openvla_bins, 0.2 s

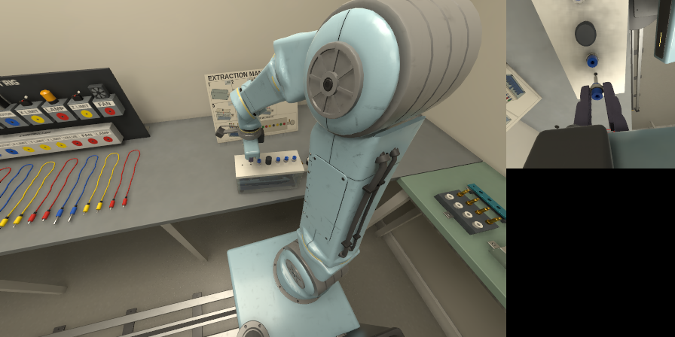R -10 -51 601, 0 62 79, 12 78 -61, 17. Base. Head -15 52. Camera 608, 0 -62 -79

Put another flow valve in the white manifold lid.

128 131 131 128 128 128 40 128 128 128 128 128
